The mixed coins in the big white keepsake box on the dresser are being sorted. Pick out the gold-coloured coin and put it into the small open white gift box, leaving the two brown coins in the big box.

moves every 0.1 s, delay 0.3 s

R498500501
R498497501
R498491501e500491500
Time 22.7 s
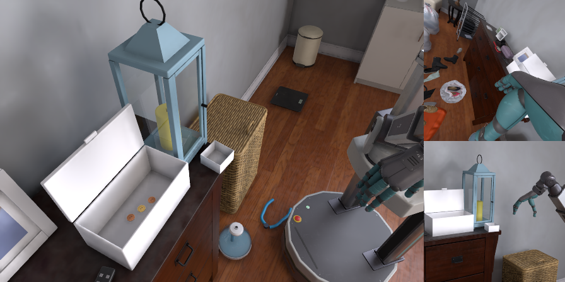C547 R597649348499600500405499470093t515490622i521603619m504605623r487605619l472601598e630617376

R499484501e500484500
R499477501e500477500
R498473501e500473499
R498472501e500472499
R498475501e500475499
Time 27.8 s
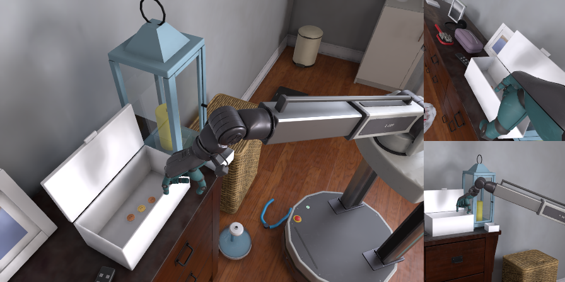C547 R473668366500600491400500498043t515505621i515590621m506536587r492531579l482532571e522627386

hold
R499500501
hold
hold
hold
R501506501
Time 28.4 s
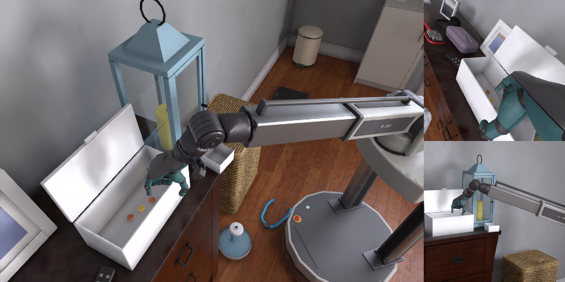C547 R466670367499600490400499500043t515505621i515590621m506536587r492531579l482532571e516629386

R502513500499501500500
R502517500
R501518500
R501517500
R502516500
R507513498
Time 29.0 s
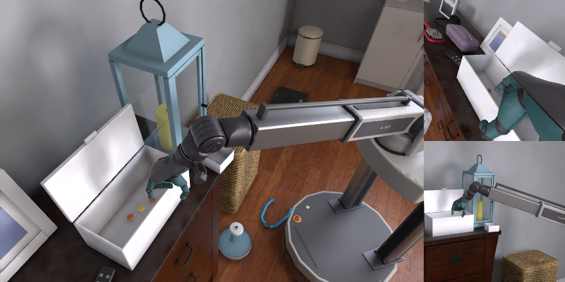C547 R467676367499599490400499501043t515505621i515590621m506536587r492531579l482532571e517635386

R511508495
R514503492
R516500491
R516499491i500497501
R515499493i500496501
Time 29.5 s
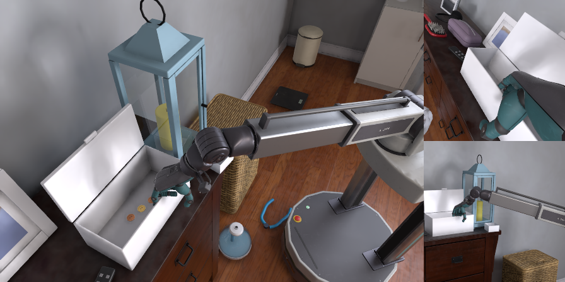C547 R470682365499599490400499501045t515505621i515592621m506536587r492531579l482532571e521640384

R513500494
R511500495i501495501
R508500496i501495501
R506500497
Ri501496500
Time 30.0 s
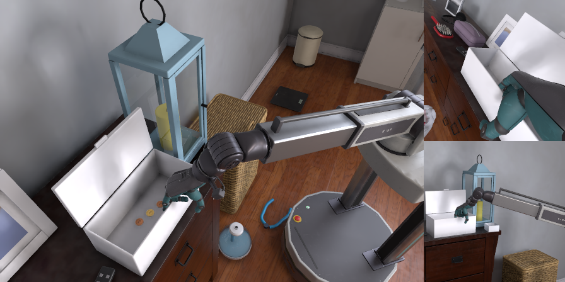C547 R478682361498599489400499501044t515505621i514591621m506536587r492531579l482532571e528640381

hold
hold
R495495504t500499501i501499501
R489489507501499499500t500500499i500501500
R482483512t500505492
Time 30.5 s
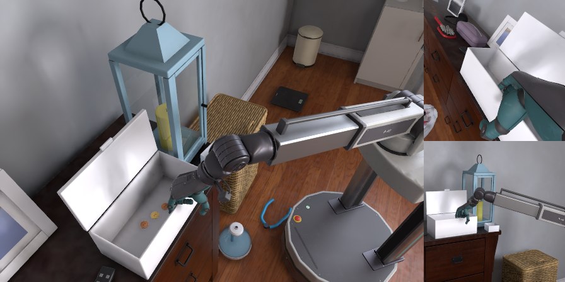C547 R480682360499599489400499501042t515505621i515588621m506536587r492531579l482532571e529640381

R476482516t500509487i499502499
R471487519501500500500t501511487
R467495521501499499500t501510491
R468510519501499500500t501508496
R472523516t500506499i501486496m500499498r500500498l501500499
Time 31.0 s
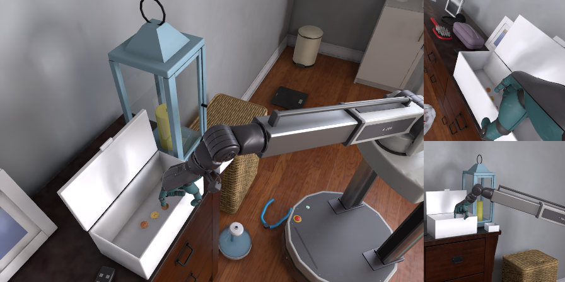C547 R472675365500600491400500500036t515512611i515589621m506536587r492531579l482532571e519633385

R480533509t500501500i500499498m500500499r500500499l500501500
R485537505501500501500t500502499i500498493m500500501
R490536502501500502500i500500490m500500501
R493533500i501493487
R495530499i502491491
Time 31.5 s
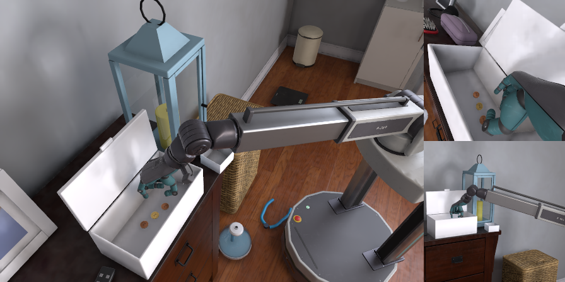C547 R457687372500600492400500499024t516522605i515585618m506536586r492531578l482532570e507643390

R496525499t501501499i501494498l501500500
R497521499t501513496i501488499m500499497r500499497l501499498
R497517500t501500500i500498499m500501500r499500500l501500500
R497514500i500499498m500501501
R498509500t500493502i500502499r500500501
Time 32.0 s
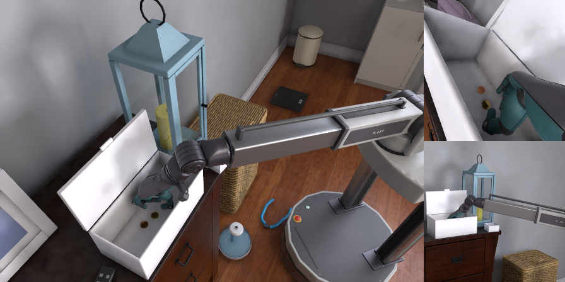C547 R455702372499600493400499499014t517526604i517574607m506536586r492531578l482532570e506657389

R499504500
hold
hold
hold
hold
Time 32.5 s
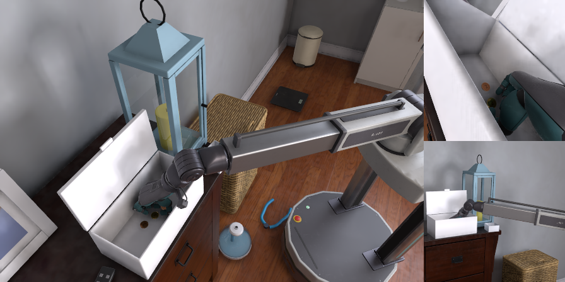C547 R454706371499600493400499499017t517523605i517573605m506537587r491531578l482532570e505661389

hold
R499499502
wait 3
R500503500499501500500
R501507499
R501508498
R500506499
R500504501
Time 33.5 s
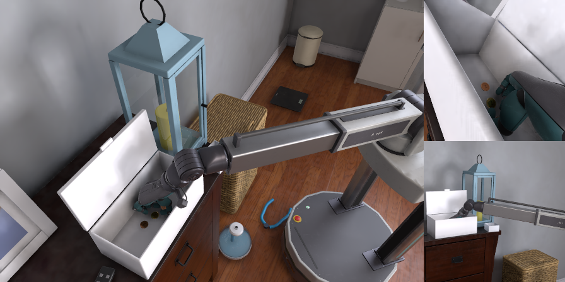C547 R454707371499600492400499500017t517523605i517573605m506537587r491531578l482532570e505662389

R500504501
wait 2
R500503501
hold
R499503501500500500500t500503500i500497501
Rt500505500i500496500
Ri500495500
R500503501i500495500
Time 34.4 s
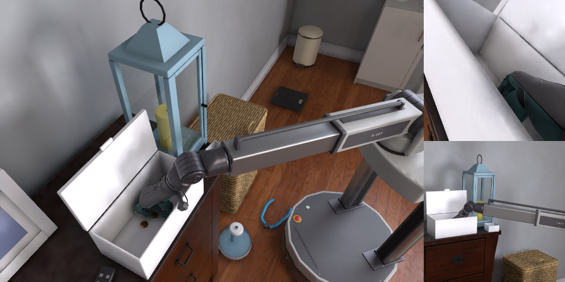C547 R454708371498600492400498500016t517524604i517572605m506537587r491531578l482532570e505663389

hold
Rt500502500i500496500
Ri500496500
Rt500502500i500496500
Rt500503500i500496500
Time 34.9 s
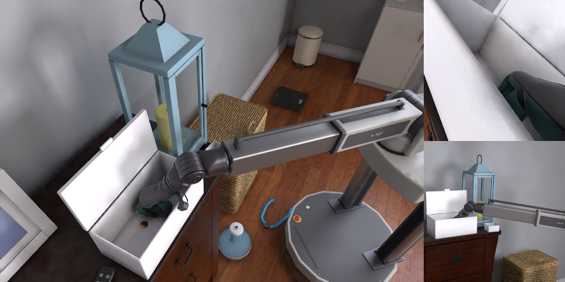C547 R454709371498600492400498500009t517528604i518567605m506537587r491531578l482532570e505663389

Ri500496500
R500503501t500498500i500496499
Rt500499500i500499500
Rt500503499i500497499m500499498r500500498l501500499
Rt501505499i501497499m500498496r500499496l501499496
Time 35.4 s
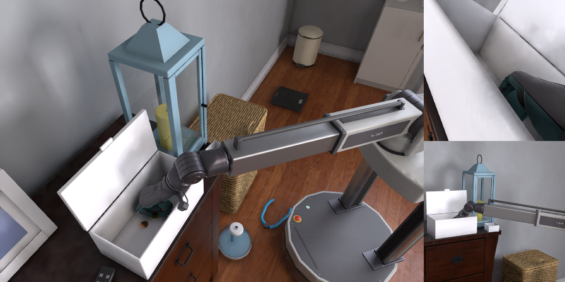C547 R454709371498600492400498500005t517530604i518563605m506537587r491531578l482532570e505663389

Rm500498496
Ri501496498m500498496r500499496l501499496
Rm500498496r500499496l501500496
Rm500498496r500499496l501500496
Rm500499496r500499496l501500496
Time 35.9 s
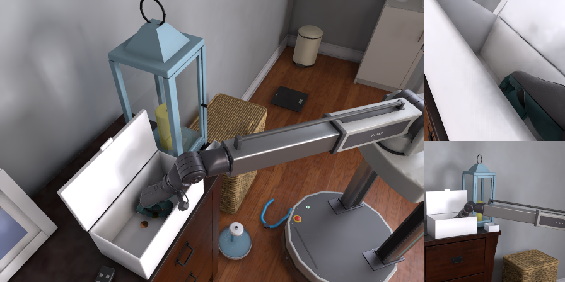C547 R454709371498600492400498500003t518531604i519563605m506535583r492530575l482531566e506663389

R499499500m500499496r500499496l501500497
R499496500m500499496r500499496l501500497
R500492502
R502487505501500500500t499503498m500500497r500500497
R505482508502500501500
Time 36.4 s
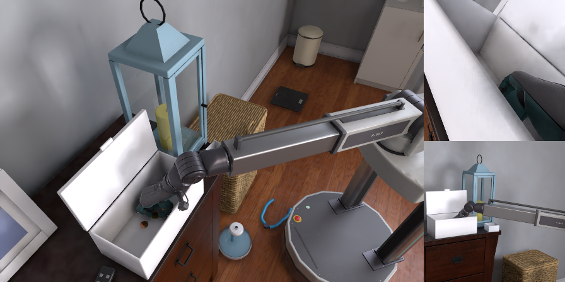C547 R454708371498600492400498500002t518531604i519563605m507532576r492529568l483531559e506662389

R508477510503499501500
R510472512504499501500
R512467515505499501500
R516463517505498502500
R519461519505498502500
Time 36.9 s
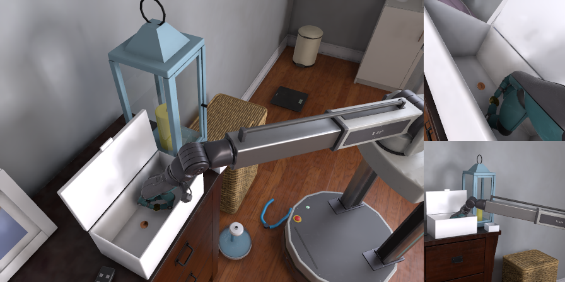C547 R458696376497600497400497499002t518531604i519564605m507532574r492529567l483531559e509654391

R523462521505499503500
R528466521505499504500
R533474523505499504500
R537483526504499505500
R536493531501499505500
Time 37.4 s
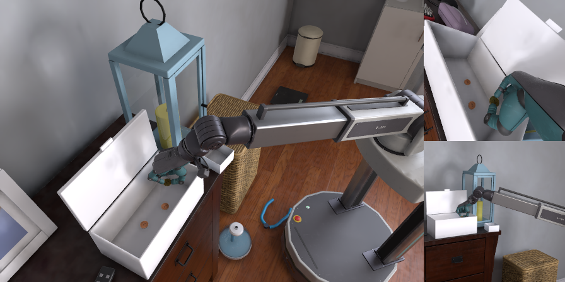C547 R468679385491600505400491496002t518531604i519564605m507532574r492529567l483531559e522638397

R533503536499499504500
R528512539497498502500
R524519540496498501500
R521523540495498501500
R519525538495497501500
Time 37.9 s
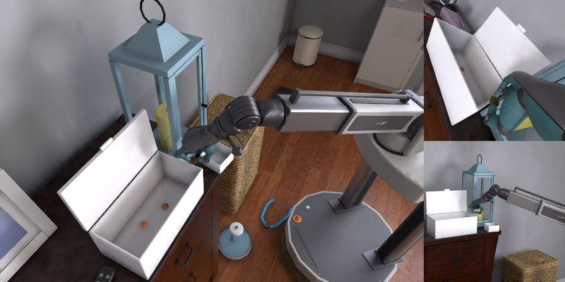C547 R487677404483598504402483493002t518531604i519564605m507532574r492529567l483531559e544640413

R516524535495497500500
R513522531495498500500
R509518524496498500500
R506512517
R503508511499499499500
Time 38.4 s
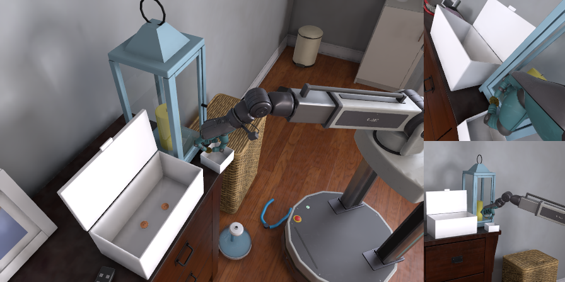C547 R496690421481598495402481490002t518531604i519564605m507532574r492529567l483531559e555651433

R501504505
hold
hold
hold
hold
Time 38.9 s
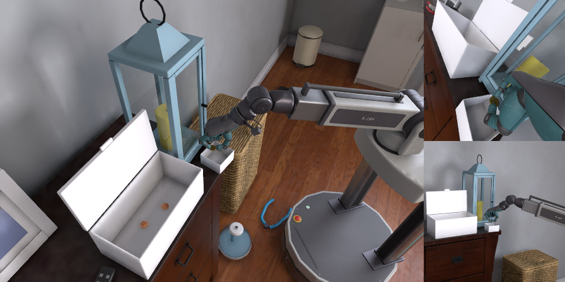C547 R497692425482598493402481489002t518531604i519564605m507532574r492529567l483531559e557655439

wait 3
R500507500500500501500
R500514501
R500518501500499501500
R500518501
R500516501
R499513500
R499510500
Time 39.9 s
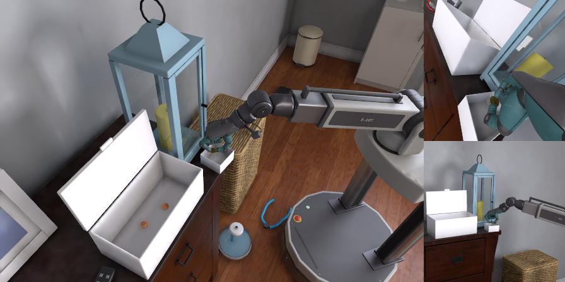C547 R498698425481598493403480488002t518531604i519564605m507532574r492529567l483531559e558661439

R499507500
hold
hold
R500501500
hold
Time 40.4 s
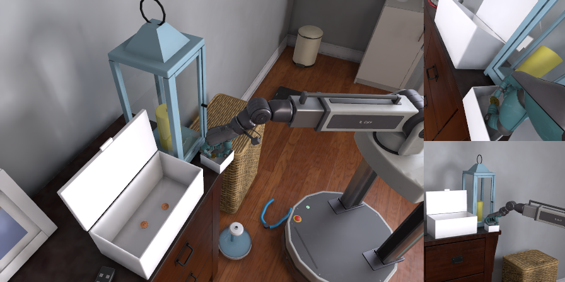C547 R498704425481598493403480488002t518531604i519564605m507532574r492529567l483531559e558664439

hold
R499500501
hold
R499500501
R499500501
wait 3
Rt499501499i500497499
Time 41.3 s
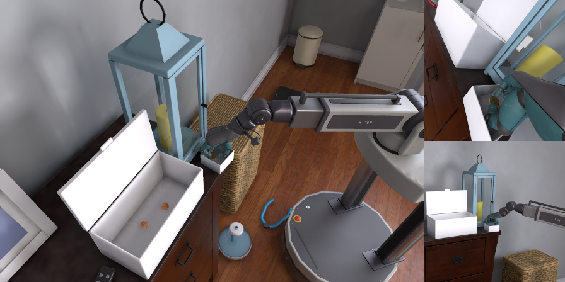C547 R498704426481598493403480488002t518531604i519564605m507532574r492529567l483531559e558664440

Rt501500500i500499500r500500499
Rt500499500i500501500r500500499
Rr499500500
Rt500498500i500502500r499500500
Rt500498500i500502500m500501506r500500503l499500502
Rm500502509r500501506l499501509
Ri499501500m500503509r500502506
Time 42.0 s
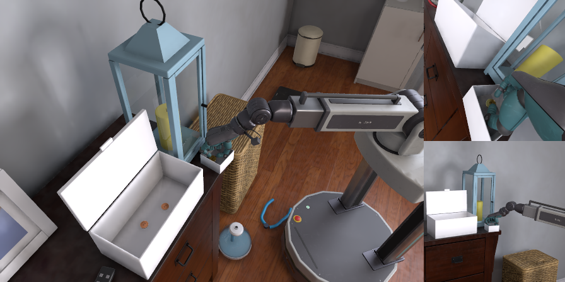C547 R498704426481598493403480488004t518530604i518565605m507532574r492529568l483531559e558664440

R499497500t499500500m500503507r500502506l500500504
R499491500m500501503l500501502
R499483500m500501503r500501503l500501502
R499475500l500501505
R499472500
